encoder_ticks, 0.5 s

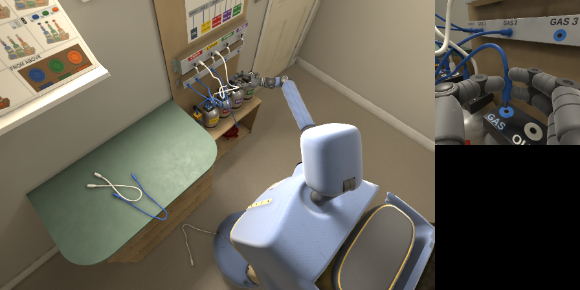R joints 14 41 18 70 -65 24 111, 854 -602 828, 76 65 -3, 65 -76 -1, 6, tips 0 -15 157, 15 10 161, -15 15 160. Torso joints 640. Base. Camera 151 317 1950, 32 -36 -88, -69 -72 5
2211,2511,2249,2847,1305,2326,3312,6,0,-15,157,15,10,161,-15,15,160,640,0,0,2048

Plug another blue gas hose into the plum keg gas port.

2215,2501,2247,2818,1307,2367,3280,0,0,0,148,15,-5,151,-15,0,152,640,0,0,2048
